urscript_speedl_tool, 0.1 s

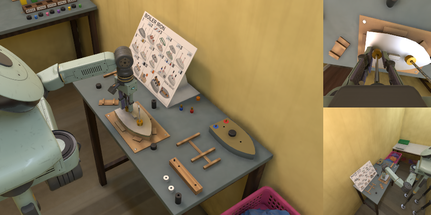R -142 958 1081, 0 100 0, 70 0 -71, 25. Base. Camera 1023, 0 67 75, 100 0 0

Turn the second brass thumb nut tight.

speedl(in_tool([-0.007, -0.004, 0.000, 0.01, 0.00, 0.40]), a=5)
rq_move(208)
set_base([0.000, 0.000, 0.00])
